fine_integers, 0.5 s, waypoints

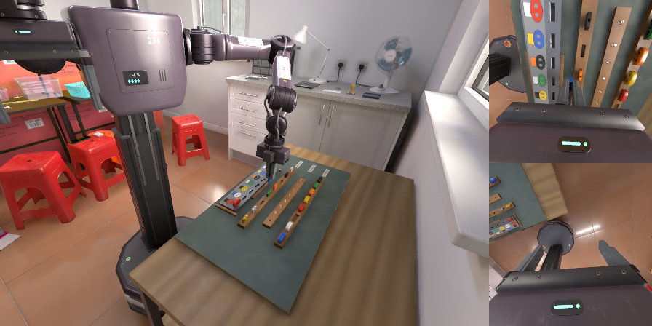R 373 -239 423, 0 0 -100, 0 -100 0, 110. L 396 298 81, 0 0 -100, 97 26 0, 6. Base. Camera 841 -242 536, -64 58 -50, 66 75 3
37341,-23900,42263,31409,-2,-35,11000,39633,29812,8143,19126,24899,31,608,0,0,0

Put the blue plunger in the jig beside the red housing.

37296,-23892,42271,31432,1,-45,11000,38484,20172,8143,19114,24921,-29,591,-4,19,2
